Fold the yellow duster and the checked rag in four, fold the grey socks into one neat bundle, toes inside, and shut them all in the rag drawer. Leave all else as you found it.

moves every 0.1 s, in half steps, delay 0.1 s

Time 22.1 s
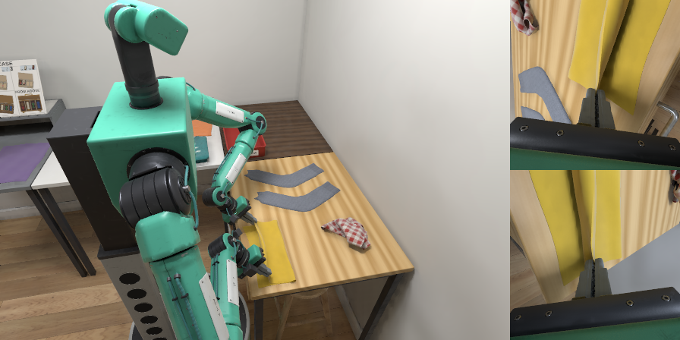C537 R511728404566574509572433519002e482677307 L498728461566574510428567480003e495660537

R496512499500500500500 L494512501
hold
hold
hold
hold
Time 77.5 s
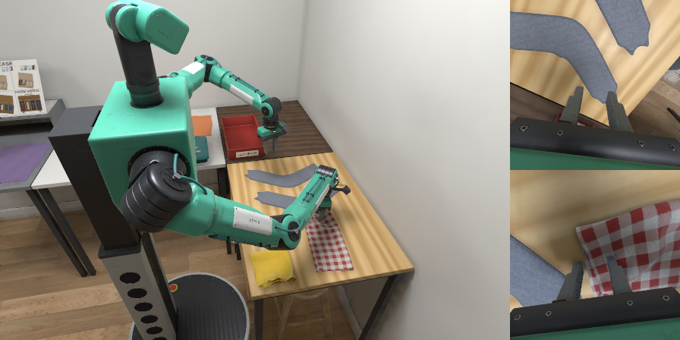C537 R568734476501600497507497400036e518670399 L517692535500600500413500450034e444614588

R499506484499500502487
R498506486
R498504486500500500491
R499504484500500500491
R498504489500500500495
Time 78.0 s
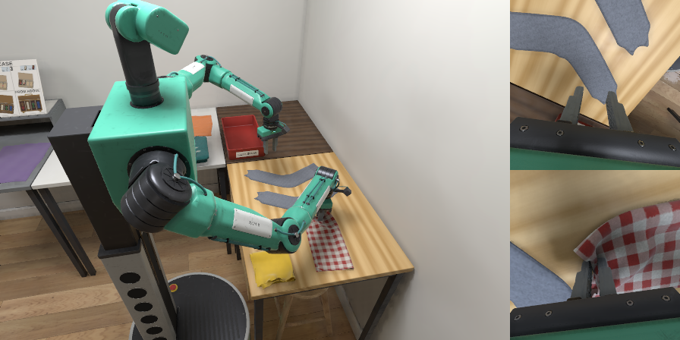C537 R569733474501600496507496400010e518671397 L517692535500600499413500450034e444614588

R497504490500500500495
hold
hold
hold
hold
R497496493504502501500
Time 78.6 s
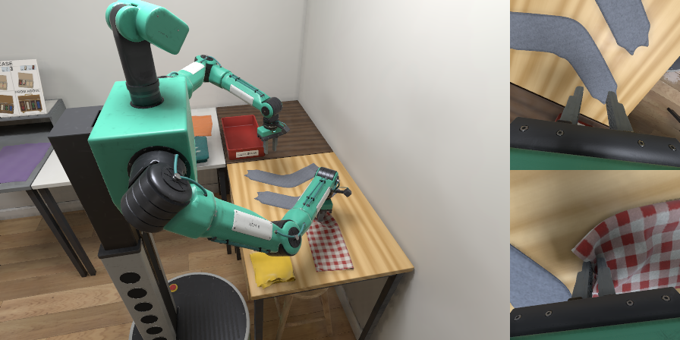C537 R569733473501600497507497400009e518671396 L517692535500600499413500450034e444614588

R498484489513502502500
R500464480522500504500
R500448470528498503500
R502444457529498504500
R503446445529498504500
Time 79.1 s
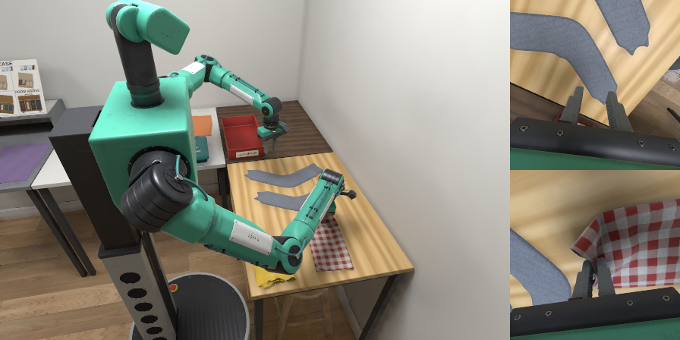C537 R569725468499599514507514401008e517675385 L517692535500600499413500450034e444614588

R504454436528500503500
R503462431525500503500
R502472425525498503500
R504480424525498503500
R505488422523498502500
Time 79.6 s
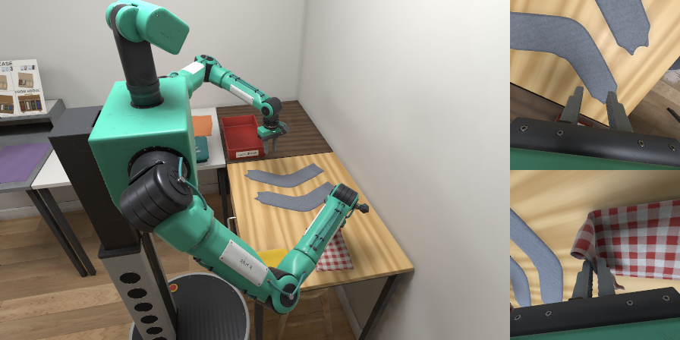C537 R571715448496592540507540409008e511682357 L517692535500600499413500450034e444614588

R506496420523498502500
R506506420525498503500
R504516424525500503500
R504528429523500502500
R503538435523500502500
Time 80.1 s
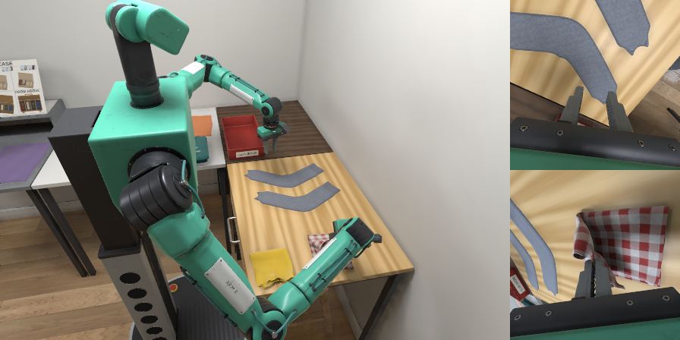C537 R572717429494582557507558419003e503685342 L517692535500600499413500450034e444614588

R503548445517500500500
R501552458512500501500
R502542474
R499528487500500500517
R499512494
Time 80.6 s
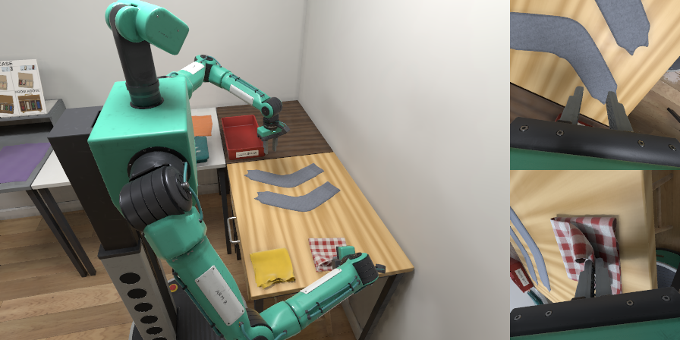C537 R573729418493574566506567426005e496687336 L517692535500600500413500450034e444614588

R497502498500500500500
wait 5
R498500499
hold
hold
R500500490490500497500
R501500478476498495500
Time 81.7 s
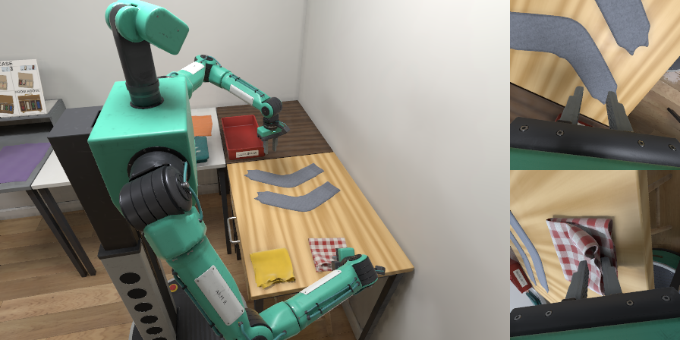C537 R573730418493575566507566425019e496687335 L517692535500600499413500450034e444614588

R502502467457498494500
R503502458445498495500
R504496456440500494500
R503484458446500493500
R501450464464500496500 L497498493
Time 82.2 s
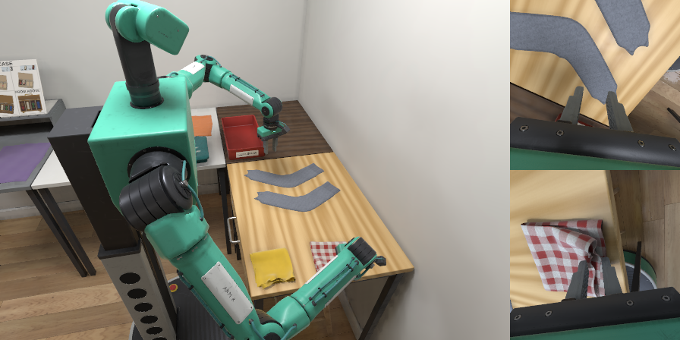C537 R574730409497595532510532406020e503682333 L517692535500600500413500450034e444614588

R502420470481500499503 L498500482502498501500
R506426472491502499500 L500506448503494500500
R507452473496504499504 L502512412501490498500
R510476473497506500500 L503516386500486500500e587528472
R508490471496506502503e508488489 L504518372500484500500e601532462
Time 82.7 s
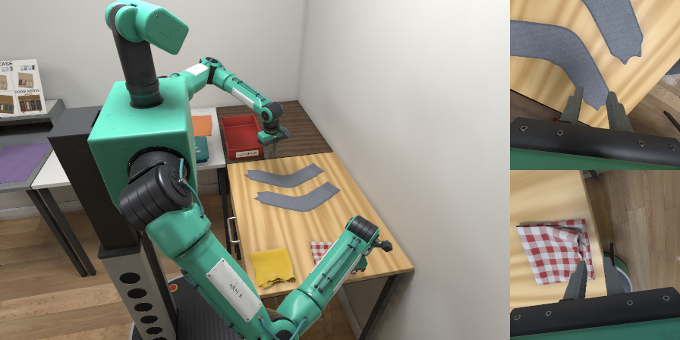C537 R576715400500599513508513401024e509675330 L517694522500600500416500445034e456618584

R508496471497506500500e507488487 L504518365501484498500e608540450
R510496473497506500500 L503518364498482499503e605546440
R509496474496506499500 L501518365498482499500e604548427
R509494474496506499505 L501520365500484500500e604552415
R509494474497506500500 L503520366500484500500e597552407
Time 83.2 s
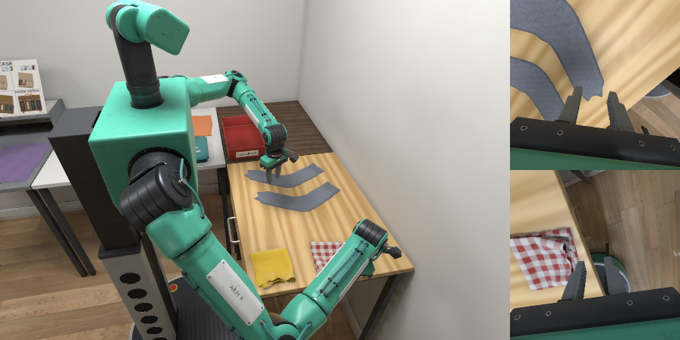C537 R579714394500600509503509400027e510673327 L518699489500600500425500434037e479627571

R510496473497508500500 L501518365498482499500e587550400
R509496474496508499500 L501518365498482499500e580546393
R507494473496506499504 L500520367498484499500
R507494473496506499500 L502518368498484499500
R509494474496506499503 L502518368500484500503
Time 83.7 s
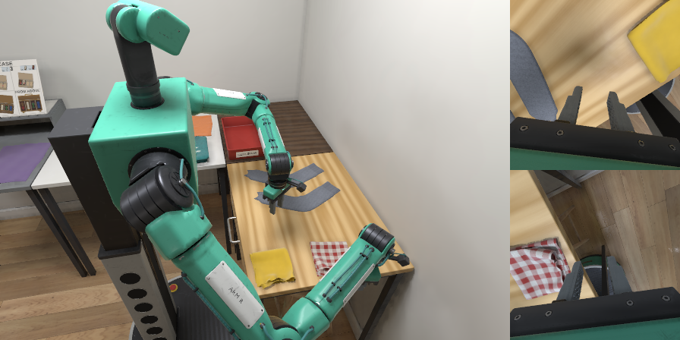C537 R582713386500600506496506400036e510671324 L519705449500600501438500422037e505643537

R510496475496506499500 L502518368500484500500
R510496475496506499500 L501518370498484499500e532530375
R508494476496508499500 L501518370500482497500e523524376
R506494477496508499503 L500518377498484499500e512522381
R506494482497504500500 L499514406498488499500
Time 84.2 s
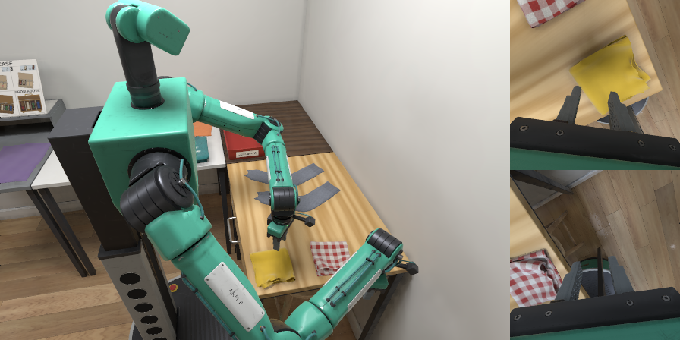C537 R585712379501600502489502401042e510670322 L520711413499600501451501413040e513652501

R503496490497502500500 L500508438498492499500
R501496498 L500502473
hold
hold
L499500502
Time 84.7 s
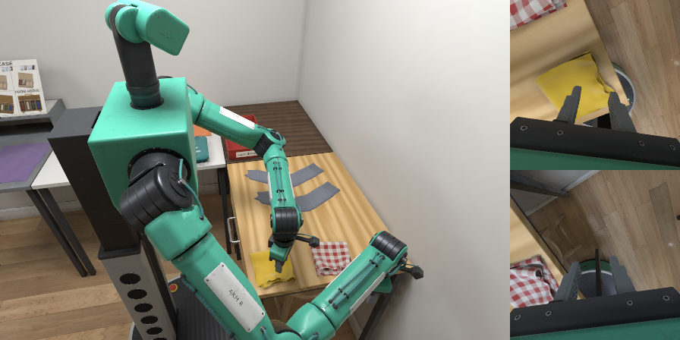C537 R586712377500600500488500401042e511669322 L521712401500600501456501410040e513653493

hold
hold
L498498503
R496496502 L496498505
L496498505
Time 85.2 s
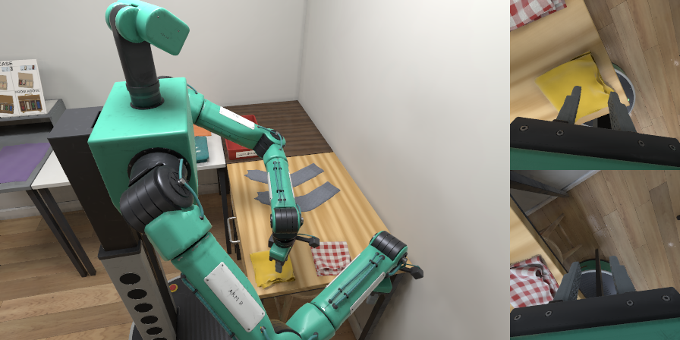C537 R586712376500600500488500401042e511669322 L521713401500600501455500411040e513653493

hold
hold
hold
B501502503
B503509513
B506518527
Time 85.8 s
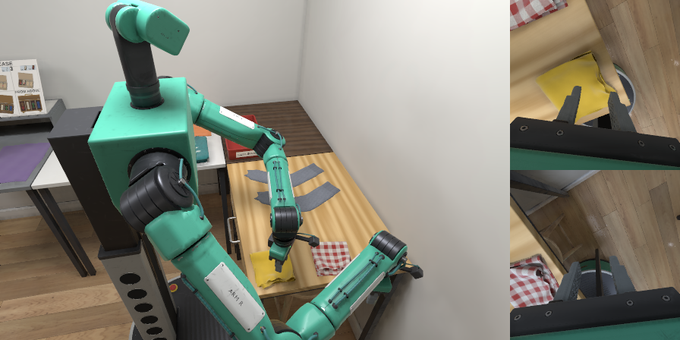C537 R586712378501600500489500401042e513669325 L521713403500600501456501410040e512653497

B509528541
B512536552
L498498506 B514542562
B515547569
B515550572
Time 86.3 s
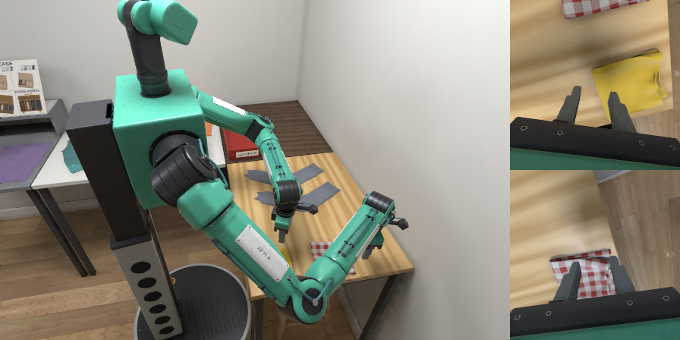C537 R594712430500600500507500400042e533669367 L525713442499600501474500404040e497653536

B515550573
B514548571
B513544566
B512539557
R498498496 B511531547
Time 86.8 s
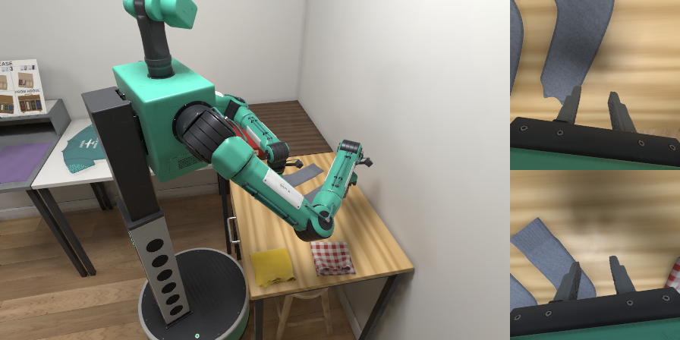C537 R588712501500600500533500406042e545669422 L518713495499600500499500400040e468653576

B508523534
B505513520
hold
hold
hold
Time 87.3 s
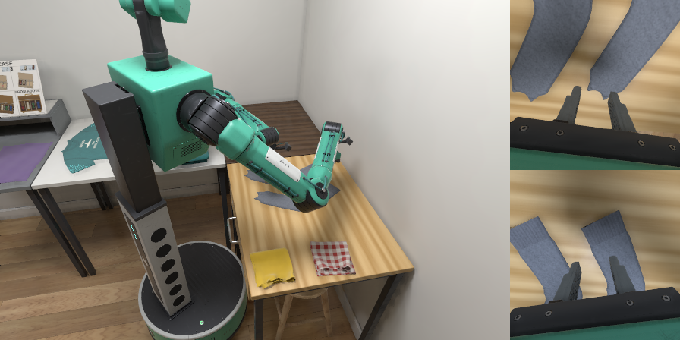C537 R581712524501600500541500409042e546669438 L512713512500600500508500400040e459653586

hold
hold
hold
hold
hold
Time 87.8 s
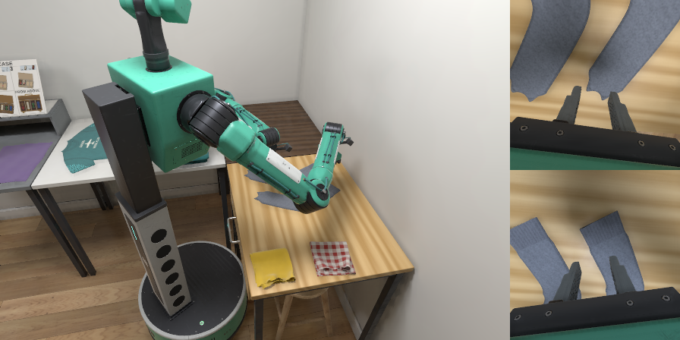C537 R582712524500600500541500409042e546669438 L513713512499600500508500400040e459653586

hold
hold
R499504502 L496506502
R501522506 L496524502
R503540507 L496542502500498500500
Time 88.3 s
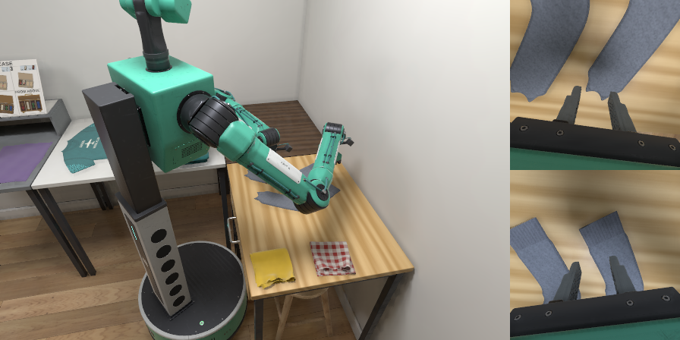C537 R582712524500600500541500409042e546669438 L513713511499600500508500400040e459654586

R504554508 L495554504
R505560506 L495560504
R503566507500498500500 L493568503500498497500
R504560505 L495562504
R502540504 L496542502
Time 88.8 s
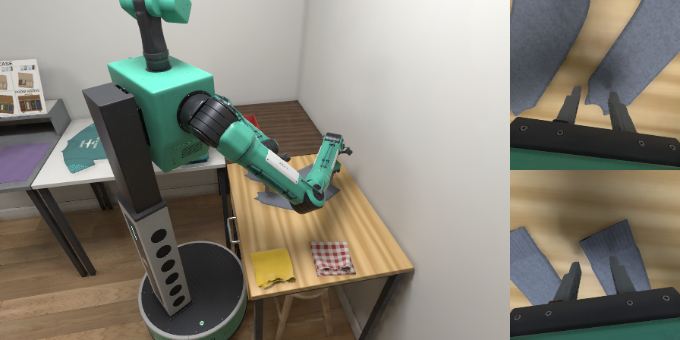C537 R584728526500600500541500409042e543673441 L512729512500600500510500400040e455660584

R502520501 L496522499
R501512496 L497512493
R501508491500500500490 L497510490500500500490
R504506488 L498508489
R505506486500500500482 L499506492502500501488
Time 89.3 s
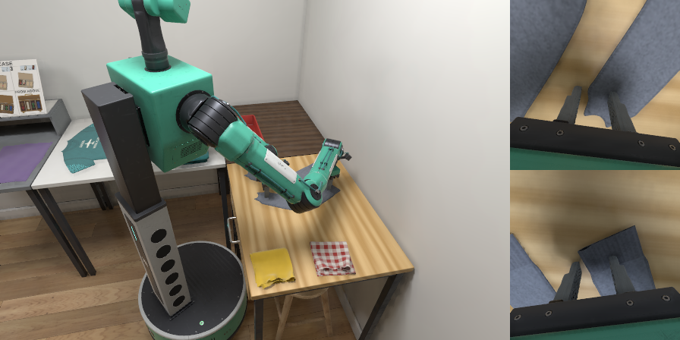C537 R584734526500600500542500409038e542674443 L512734511501600499510499400032e454663582

R504504488 L499504492
R501504488500500500490 L497504493502500501490
R501504488499500502490 L500504490502500501490
R500504490500500503495 L499504492502500501495
R499504492500500500495 L497504493500500500495
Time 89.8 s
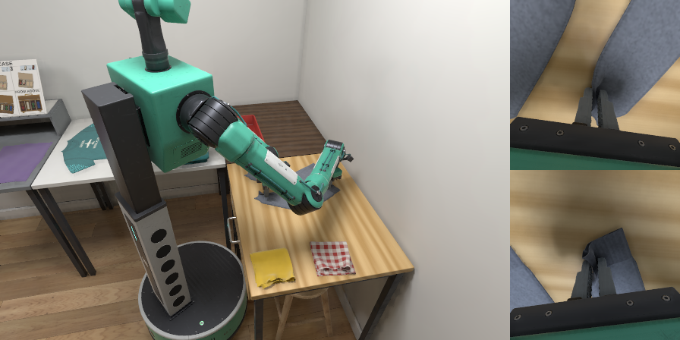C537 R586734523500600500542500409010e542673441 L512734509500600500510500400009e455664580

R498504496
L497502500
hold
hold
R498486496 L498484499
R497464493 L498462496
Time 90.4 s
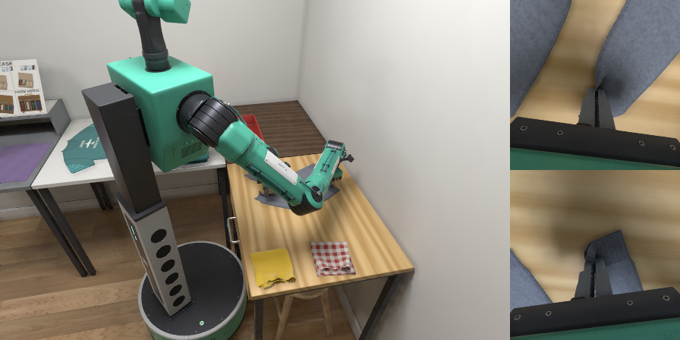C537 R586734522500600500542500409004e542673440 L512734508500600500510500400003e455664579

R499430492 L499430492
R499404492 L497408490
R494398498 L491400499e518460520
R487404508 L483402513
R477416525 L475414531
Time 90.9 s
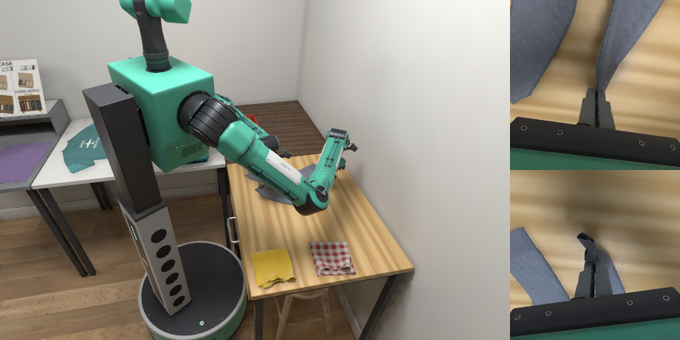C537 R586715520501600500542500409004e546669436 L512716506500600500510500400003e459657582

R472434539499502502500 L469432547
R472472552497504500500 L472470559498502499500
R477506560497504498500 L477508565497504498500
R481534563495502494500 L482536566493502500500
R484550563493502490500 L484550563488502499500
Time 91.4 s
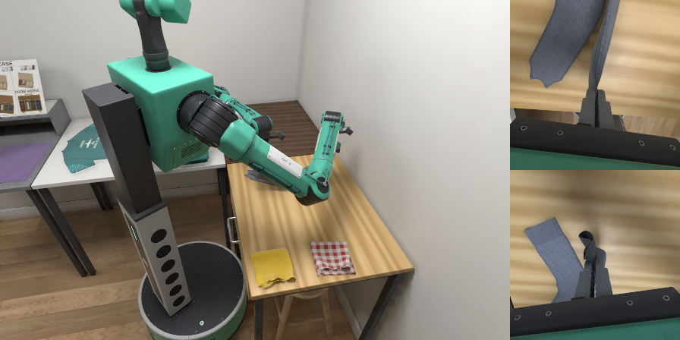C537 R580703532501600499540499408004e547668447 L506703519501600498508498400003e452652596

R485556561491500486500 L484556563485502497500e429518550
R485554558487500483500 L484558563481500496500e426518548
R484554560486500482500 L485556561478500496500e422520542
R487554559487500481500 L484556560476500495500e421520534
R486552557485500479500 L485554558475500494500
